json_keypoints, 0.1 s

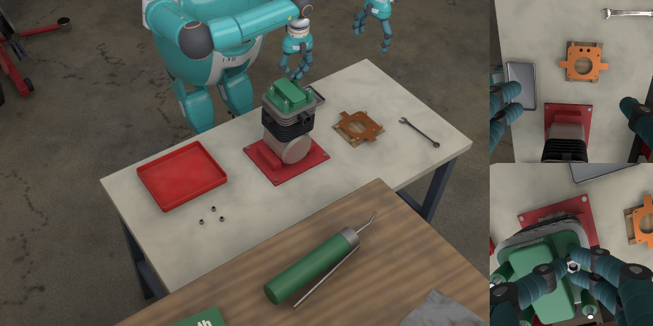R 417 18 299, 0 1 -100, 25 97 1, 1, tips 0 -11 145, 12 7 146, -12 5 145. L 454 278 339, 0 -1 -100, 100 -1 0, 95, tips 0 56 145, 12 -56 147, -12 -56 147. Base. Camera 1422 -826 1374, -55 36 -75, 56 83 -1
{"right": {"points": [417.0, 17.2, 419.0, 414.9, 8.3, 298.9, 419.9, 28.1, 299.1], "thumb": [0.0, -11.3, 145.0], "index": [11.5, 7.2, 146.1], "middle": [-11.5, 5.3, 145.3]}, "left": {"points": [453.9, 279.2, 458.6, 511.9, 278.1, 338.9, 397.0, 278.8, 338.4], "thumb": [0.0, 56.3, 145.2], "index": [11.5, -55.8, 146.6], "middle": [-11.5, -55.8, 146.6]}, "base": [0.0, 0.0, 0.000]}

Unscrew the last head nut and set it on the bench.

{"right": {"points": [418.4, 17.1, 419.4, 421.2, 8.0, 299.4, 416.1, 27.4, 299.5], "thumb": [0.0, 0.3, 139.9], "index": [11.5, -2.1, 141.9], "middle": [-11.5, -1.3, 142.2]}, "left": {"points": [454.1, 279.3, 458.6, 511.9, 278.3, 338.9, 397.3, 278.9, 338.3], "thumb": [0.0, 57.1, 145.4], "index": [11.5, -55.3, 146.3], "middle": [-11.5, -55.3, 146.3]}}
